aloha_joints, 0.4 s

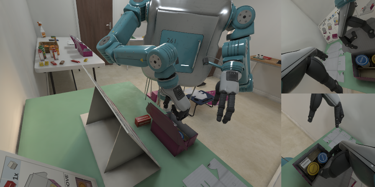R joints 57 14 -63 87 66 -80 10, 412 16 167, -39 -9 -92, 50 82 -29, 32, tips 15 14 125, 15 79 125, 6 43 74. L joints 16 23 -28 137 5 -100 30, 401 165 212, 9 5 -99, -99 11 -8, 96, tips 15 12 123, 21 -106 124, 4 -105 125. Torso joints 401. Base. Camera 823 -45 465, -85 -15 -51, -23 97 10
[0.284, 0.398, -0.493, 2.391, 0.089, -1.744, 0.520, 1.00, 0.015, 0.012, 0.123, 0.021, -0.106, 0.124, 0.004, -0.105, 0.125, 0.997, 0.245, -1.104, 1.514, 1.147, -1.403, 0.168, 0.33, 0.015, 0.014, 0.125, 0.015, 0.079, 0.125, 0.006, 0.043, 0.074, 0.401, 0.000, 0.000, 0.000]

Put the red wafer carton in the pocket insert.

[0.284, 0.397, -0.493, 2.391, 0.089, -1.744, 0.519, 0.74, 0.015, 0.012, 0.123, 0.015, -0.106, 0.124, 0.006, -0.044, 0.077, 0.997, 0.245, -1.104, 1.514, 1.147, -1.403, 0.168, 0.33, 0.015, 0.014, 0.125, 0.015, 0.078, 0.126, 0.006, 0.043, 0.074, 0.401, 0.000, 0.000, 0.000]
